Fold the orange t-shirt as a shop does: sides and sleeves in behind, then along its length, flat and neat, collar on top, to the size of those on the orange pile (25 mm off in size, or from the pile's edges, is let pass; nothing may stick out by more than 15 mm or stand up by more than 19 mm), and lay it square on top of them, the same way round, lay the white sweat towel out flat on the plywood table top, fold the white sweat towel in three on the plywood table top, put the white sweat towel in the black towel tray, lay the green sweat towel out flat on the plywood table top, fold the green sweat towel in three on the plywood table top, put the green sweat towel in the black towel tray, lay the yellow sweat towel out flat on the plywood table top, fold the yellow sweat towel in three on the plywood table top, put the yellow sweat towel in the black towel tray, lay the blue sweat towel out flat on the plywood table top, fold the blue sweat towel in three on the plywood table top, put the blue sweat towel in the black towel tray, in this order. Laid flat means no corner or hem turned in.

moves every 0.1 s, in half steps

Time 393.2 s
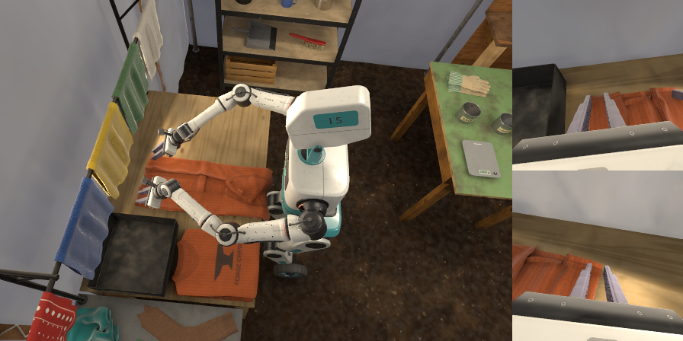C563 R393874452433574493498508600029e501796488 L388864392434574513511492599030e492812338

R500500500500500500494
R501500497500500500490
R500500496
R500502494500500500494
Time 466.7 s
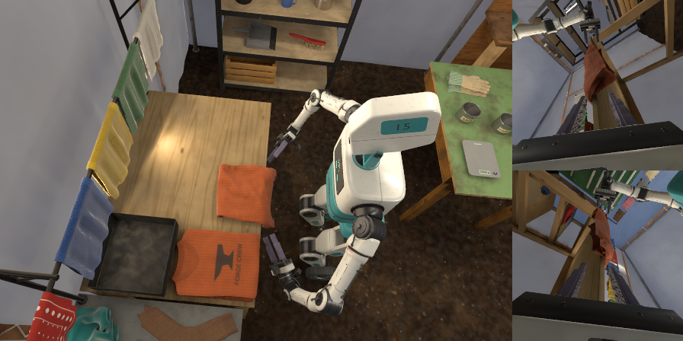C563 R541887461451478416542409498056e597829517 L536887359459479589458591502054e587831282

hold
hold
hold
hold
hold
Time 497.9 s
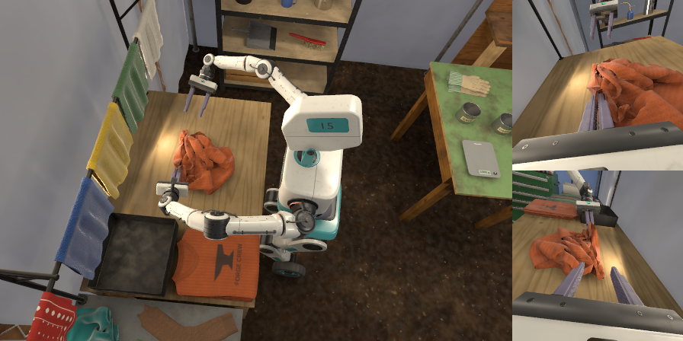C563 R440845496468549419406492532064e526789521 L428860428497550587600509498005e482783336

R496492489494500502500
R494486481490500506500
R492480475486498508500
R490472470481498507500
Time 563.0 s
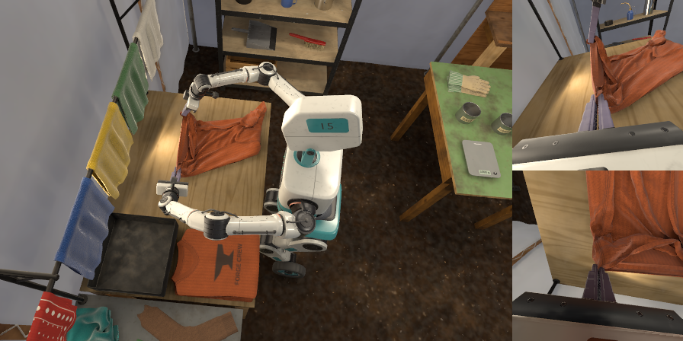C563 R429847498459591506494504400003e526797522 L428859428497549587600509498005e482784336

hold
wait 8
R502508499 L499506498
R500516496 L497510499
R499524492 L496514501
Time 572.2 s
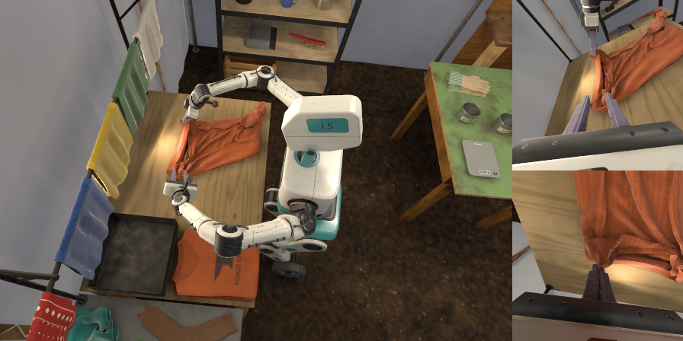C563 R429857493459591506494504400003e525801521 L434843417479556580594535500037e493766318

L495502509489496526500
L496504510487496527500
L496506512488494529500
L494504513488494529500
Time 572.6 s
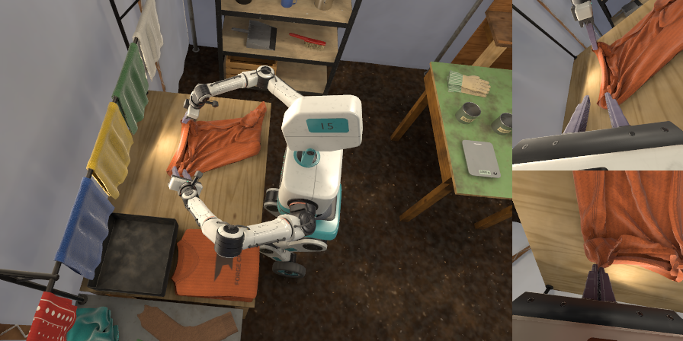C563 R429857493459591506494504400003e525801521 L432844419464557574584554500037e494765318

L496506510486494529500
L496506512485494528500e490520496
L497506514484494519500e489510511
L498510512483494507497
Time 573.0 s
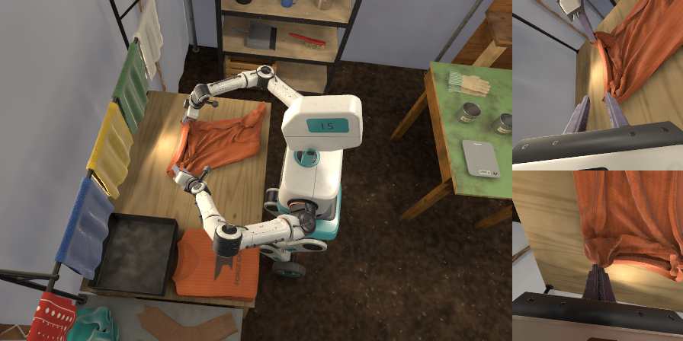C563 R429857493459591506494504400003e525801521 L432845422451558565574567496037e492767319

L500510515483492494497
L498512512481490484500e519426600
L495506509483492485500e520442587
L496504506489494489500e512470558
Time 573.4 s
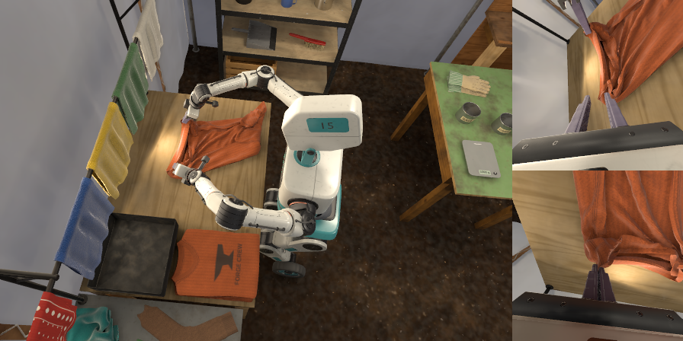C563 R429857493459591506494504400003e525801521 L431847424454570555580559493034e495755337

L498506505492494490500e505490533
L499508507492494490500
L501508508491494489500e490514506
L502514510488494486500e480526504
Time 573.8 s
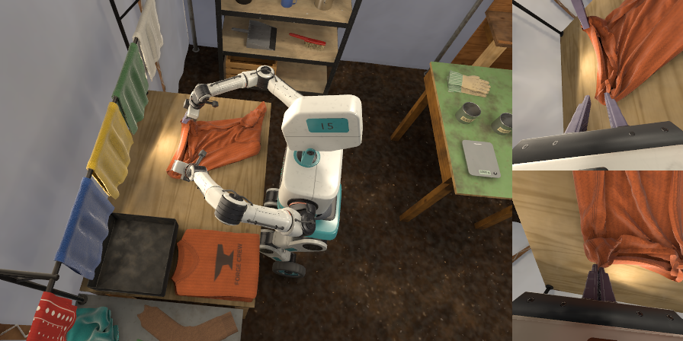C563 R429857493459591506494504400003e525801521 L431849425457577548585552493034e494755341

L502518514484492483500e471542508
L499522513481490480500e470548516
L499524513481490480500e474548528
L501522513484492481500
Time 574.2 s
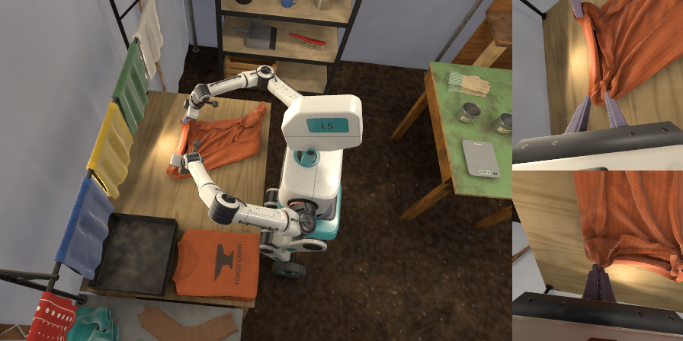C563 R429857493459591506494504400003e525801521 L431854429467588534592537493034e488765345

L501522513484492483500
L499520513485492484500
L501520513486492486497
L500518511488494487497
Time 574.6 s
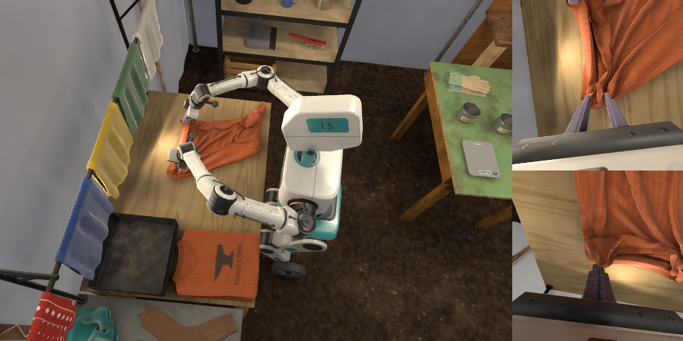C563 R429857493459591506494504400003e525801521 L431858431477595522597525494034e486771355

L499516509489494489497
L500510506493496492500
hold
hold
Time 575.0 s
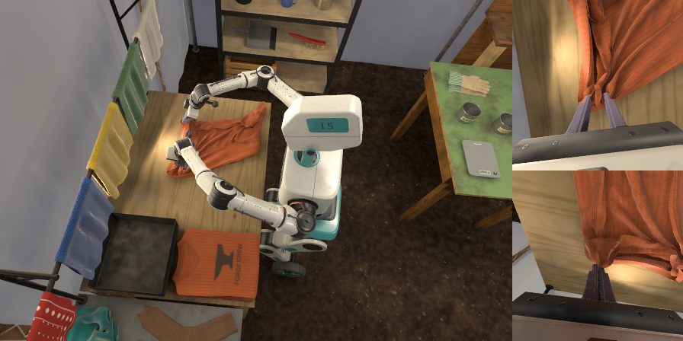C563 R429857493459591506494504400003e525801521 L431860433481597518598520496031e486775361

hold
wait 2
L498510501
L497518503
L497526508
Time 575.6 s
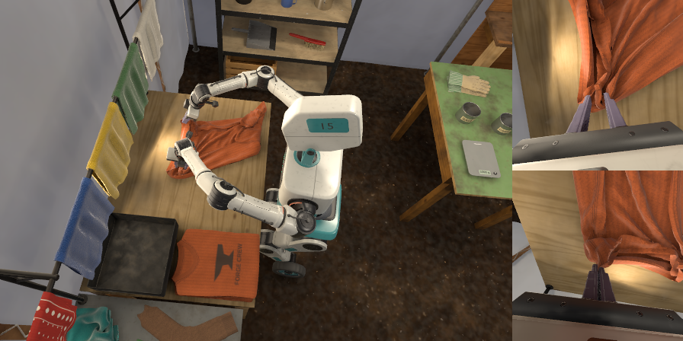C563 R429857493459591506494504400003e525801521 L431862433481596518598520496031e485776361

L497530508
L497532508501500502500
L497530508
L498526505
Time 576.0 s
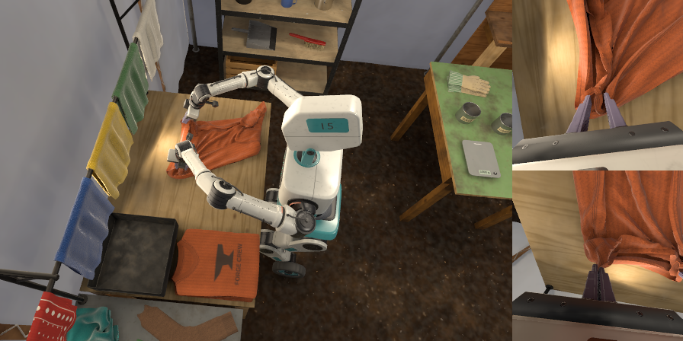C563 R429857493459591506494504400003e525801521 L430868434480596518598521496031e485780364

L498520505
L499512503
hold
L500500500
hold
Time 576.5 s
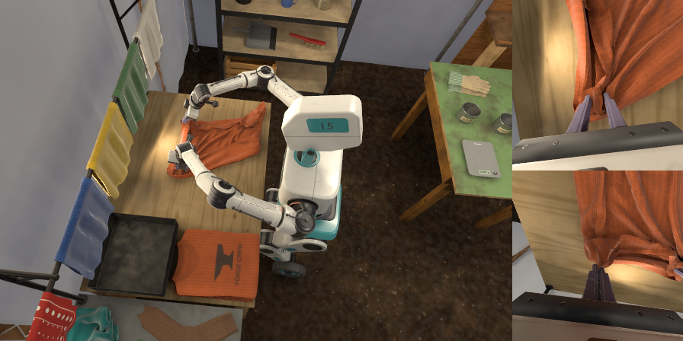C563 R429857493459591506494504400003e525801521 L430871435480596518598521496031e484782365

L500500500500500500493
hold
L500500500500500500492
hold
L500500500500500500493
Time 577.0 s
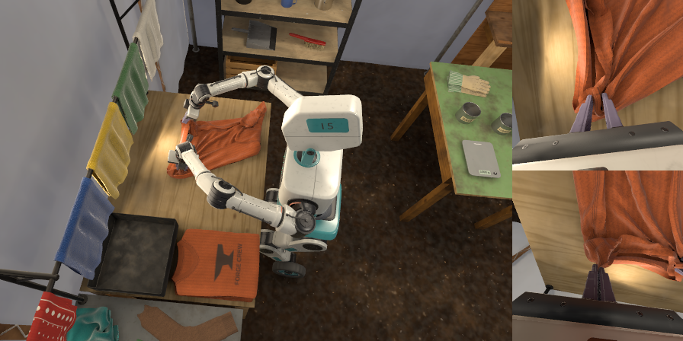C563 R429857493459591506494504400003e525801521 L430871435480596518598521496023e484782365

hold
L500500500500500500493
hold
L500500500500500500497
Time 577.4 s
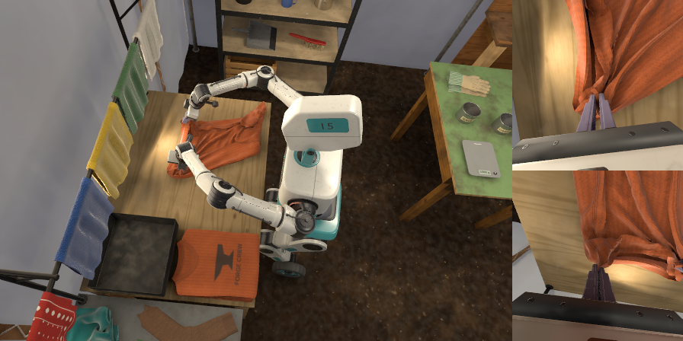C563 R429857493459591506494504400003e525801521 L430871435480596518598521496009e484782365

hold
L500500500500500500495
hold
hold
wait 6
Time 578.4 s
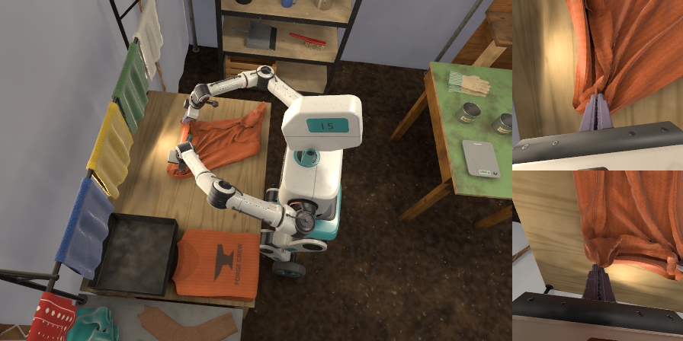C563 R429857493459591506494504400003e525801521 L430871435480596518598521496003e484782365

R500496500 L499488498500494500500
R501490502498500501500 L500474494501488502500
R501486502 L500464489501484502500
R501486502 L500462489499482503500
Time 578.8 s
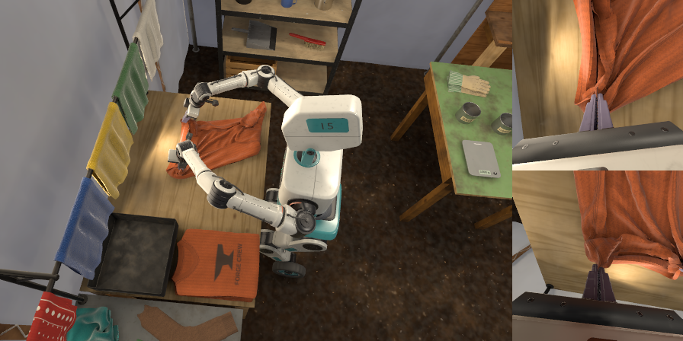C563 R429855493458591505494503400003e525801521 L430867434478596517597522503003e485778364

R501486502501500502500 L499462487499480503500e505476491
R501484502 L499464487499480503500e504480490
R503486501 L498468484501478502500e506476489
R503488501 L500472483503476501500
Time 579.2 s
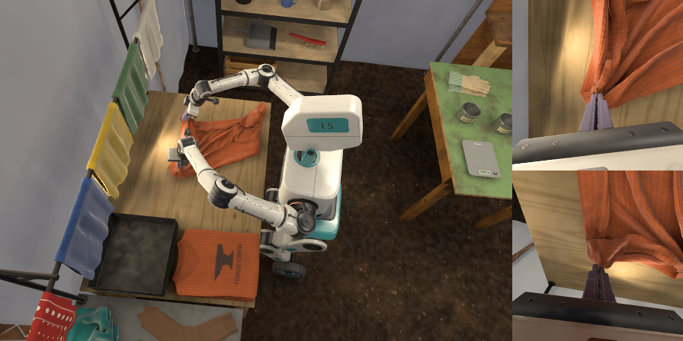C563 R429852494458590506494504400003e526799521 L430859431474596513595524518003e487773362

R503490501 L498476479506474500500
R503490501 L497478477507472497500
R503488501 L499478477509472496500
R503488503 L499478477510472498500
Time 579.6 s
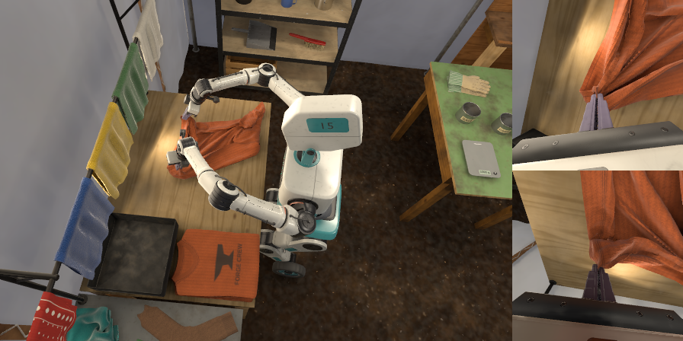C563 R430849494458590506494504400003e526799522 L430854426472595513590521538003e488768357

R503490503 L498480473510470498500
R501490504 L500482472509470496500e502492462
R501490504 L499482470509472496500
R503488503 L501482470510472498500
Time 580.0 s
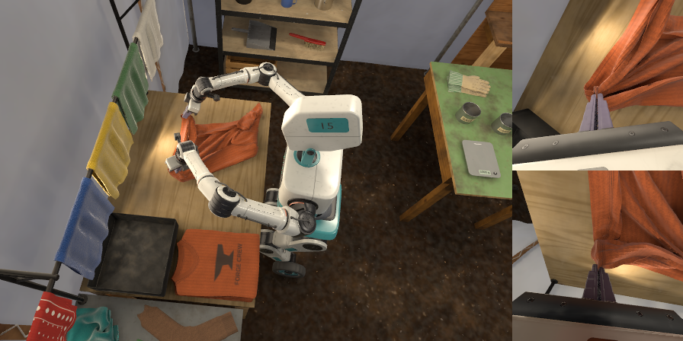C563 R431847495458590506494504400003e527798522 L429850420471595514580515558003e488765350

R503490503 L500482468510470498500
R503492503 L500486468510470498500
R503494503 L498488468509472496500e505492465
R503494503 L500490468509474496500e501502461
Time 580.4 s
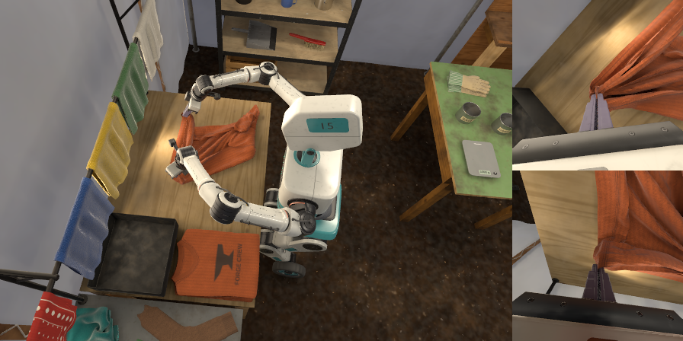C563 R431845495458590506494504400003e527797523 L429846414470594515565509575003e490762343

R503494503 L500492468507474497500e505498464
R503496503 L500492468508474499500e507492469
R504496505 L500494468508476499500e504498468
L500496468506478498500e503506464
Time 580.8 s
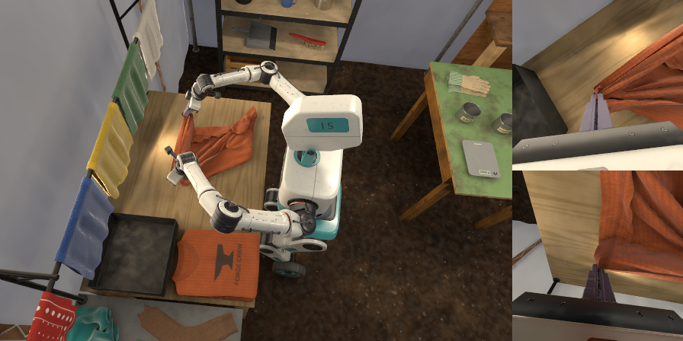C563 R432844496458590506494503400003e528797523 L429845407468593516550503586003e491761335

R501498504 L499498470506480498500
L500498472506480498500
R503498503 L500498474504482499500
R503500503 L500500478504486499500
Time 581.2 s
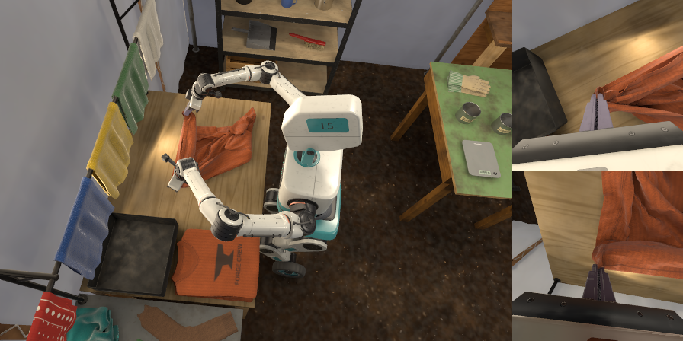C563 R432844496458590506494503400003e528797523 L429844401467593516537498593003e492761330

L499500487502492499500
hold
R501500502500500500500
hold
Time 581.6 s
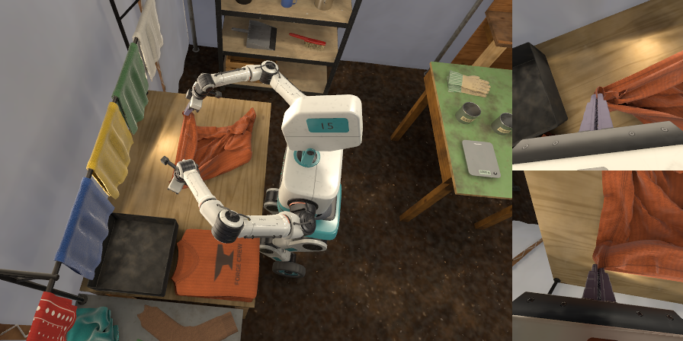C563 R433844497458590505494503400003e529797524 L429844399467593516534496594003e492761329

hold
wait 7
R502498499 L501500497500498500500
R514494497 L510494494
R527486491500502500500 L520486490
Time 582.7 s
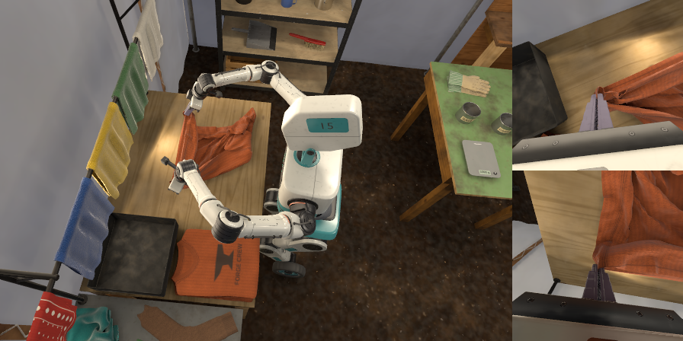C563 R434844496458590505495503400003e529797524 L430844399467593516533496594003e493761328

R537482489e521484515 L528480489501498502500
R542480487499502498500e521484515 L532480487
R548478485499504498500 L535480486e517490472
R551476482 L537478485498498501500e514498466
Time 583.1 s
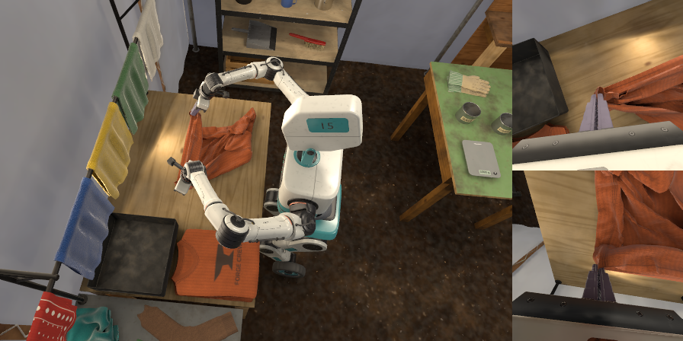C563 R443839493458590506492503400003e534794528 L437840397466593516533496594003e497758323

R555474482500504500500 L541474484499498503500
R560472482497504499500 L543472483
R561472480497504499500 L545472484500498500500
R561470480499504498500 L546472481500496500500
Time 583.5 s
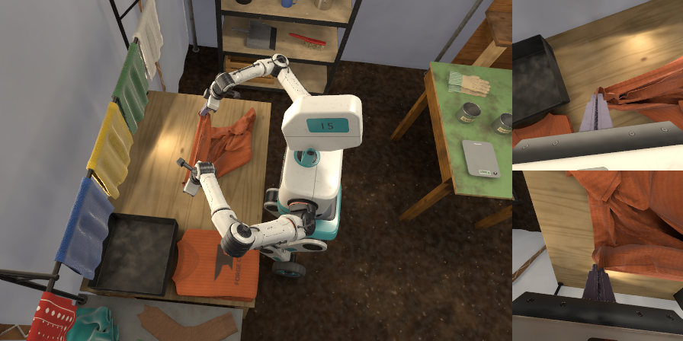C563 R455834489457590506490501401003e540793531 L446834393464592516532496595003e502755316

R563472479499504498500 L546472481501498502500
R563470479499504498500 L547472483501498502500
R561472480499504498500 L545474484
R559472480499504498500e521482509 L543474483498498501500
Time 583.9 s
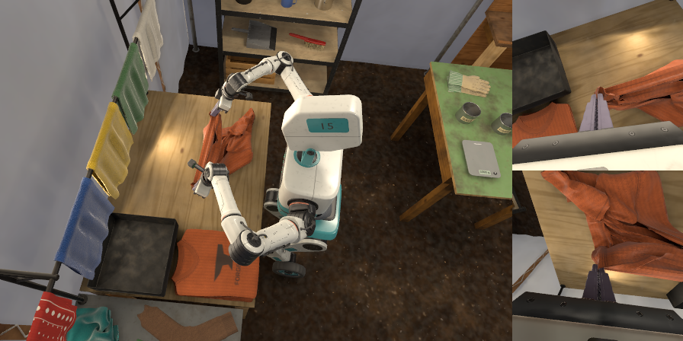C563 R468827485458590506487501401003e544791533 L456828390462591516530496595003e508752309

R557474481499504498500 L541474484499498503500
R555476482499504498500 L541476484
R550478484499504498500 L537478485500498500500
R543480485 L532480487500498500500
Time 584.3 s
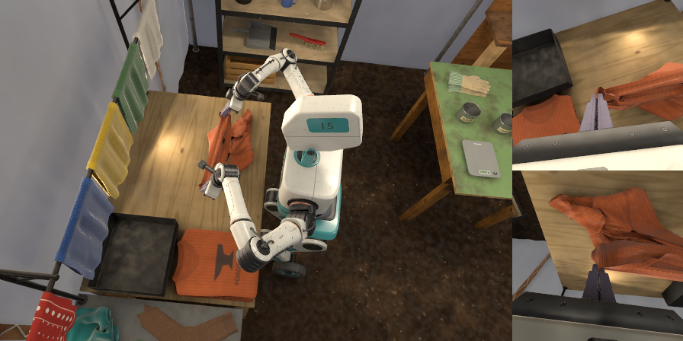C563 R480822481458591507484500401003e548787535 L465822386461591516529496596003e514751304

R538482487500502500500 L529482491
R532484489500502500500 L524486490500498500500e507510484
R519492494499502498500 L515492494e499512487
R506498498
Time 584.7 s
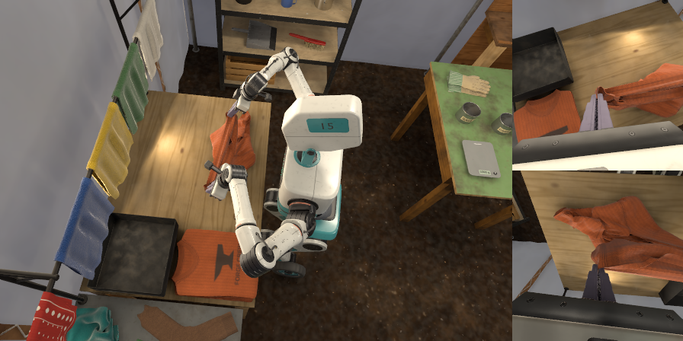C563 R487819479458591507483500401003e549786535 L470819384460590516529496596003e516752301

hold
hold
hold
B497500500
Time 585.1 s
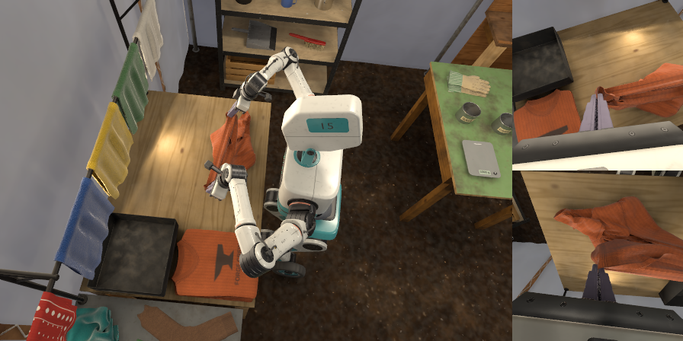C563 R487819479459591507483500402003e549786535 L470819384460590516529496596003e516752301

B488500500
B477500500
L504496499 B465500500
B455500500
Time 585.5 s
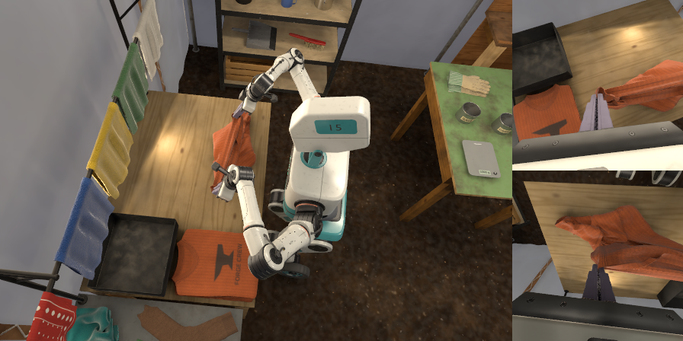C563 R495819477459591507483500402003e558786533 L479819383461590516528496596003e524752300

B447500500
B442500500
B437500499
B435500499
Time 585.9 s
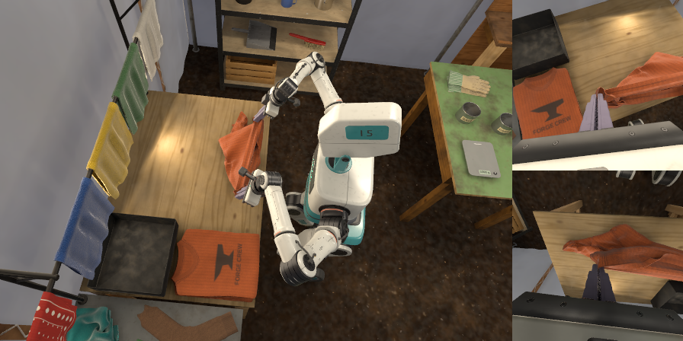C563 R520819473459591507483500402003e582786529 L503819379460590516529496596003e549752295

B435500500
B437500500
B441500500
B448500500
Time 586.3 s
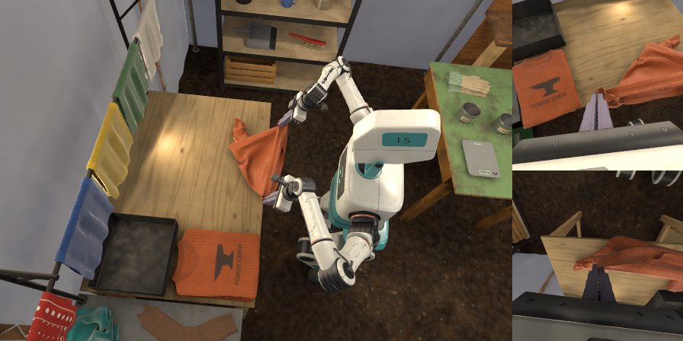C563 R548819468458591507483500402003e610786524 L531819374460590516529496596003e576752291

B456500500
B465500500
B476500500
B487500500
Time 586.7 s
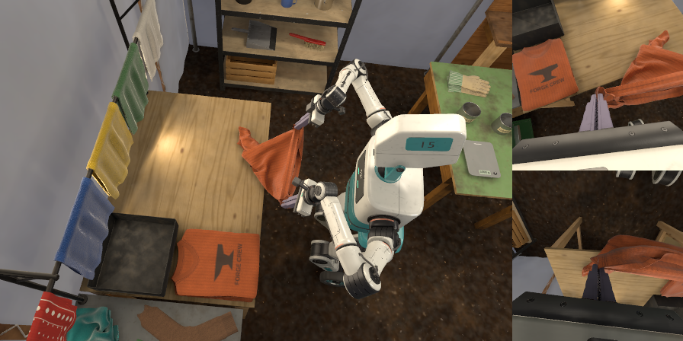C563 R564819465458591507483500402003e625786521 L547819371460590516529496596003e592752288

hold
hold
hold
hold
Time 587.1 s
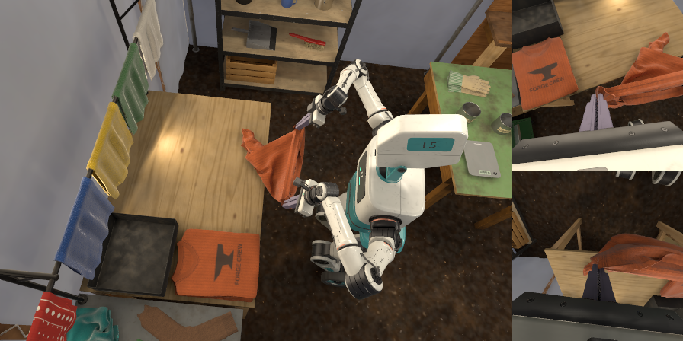C563 R564819465459591507483500402003e626786521 L547819371460590516529496596003e593752288

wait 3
L500500500
hold
R500500500
B500500497
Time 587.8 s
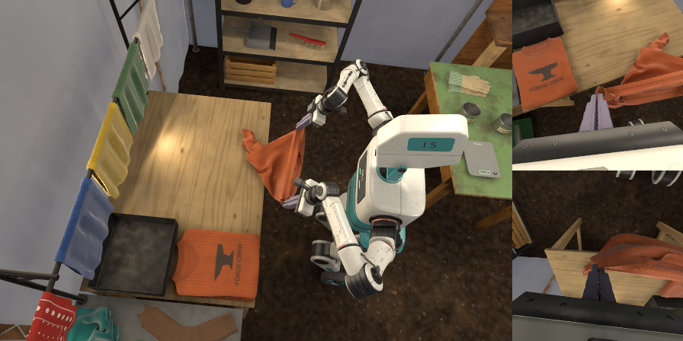C563 R564819465459591507483500402003e626786521 L547819371460590516529496596003e593752288

B500500492
B500500484
B500500475
R501500502 B500500467
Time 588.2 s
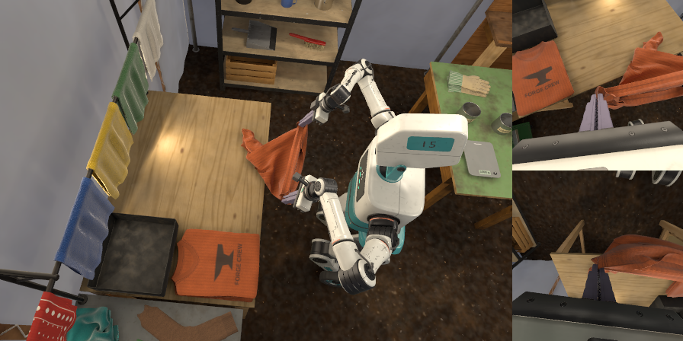C563 R568819469459591509478500402003e632786522 L546819376461590518533496594003e588752291

B500500461
L501500502 B500500454
R503500501 B500500447
B500500441
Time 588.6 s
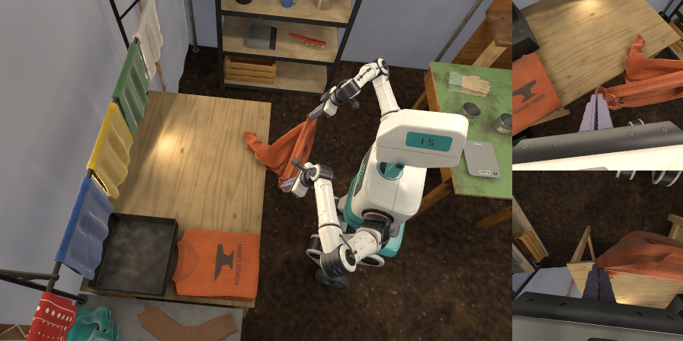C563 R582819483461591516463500407003e651786525 L546819394464590524547496588003e575752302

B500500436
B500500431
R501500502 B500500427
B500500424
